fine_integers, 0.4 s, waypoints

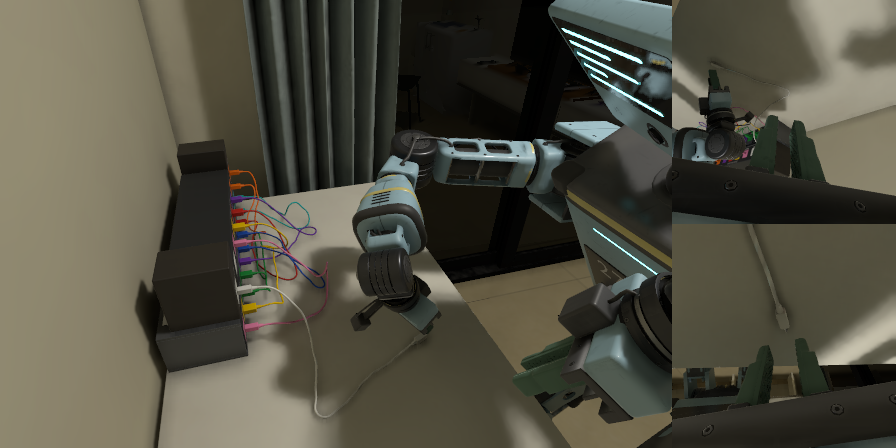R 450 -133 845, -46 -20 -87, 38 -92 1, 25. L 488 158 1092, 30 -41 -86, 80 60 -1, 14. Base. Camera 725 345 1433, -19 -81 -56, -97 24 -2
45030,-13277,84538,28807,5721,-7644,2473,48775,15836,109209,11910,23701,-3295,1445,0,0,0

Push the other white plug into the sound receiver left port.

44635,-13633,79242,28742,5808,-7672,2473,48786,15874,109180,11908,23721,-3304,1445,17,0,3
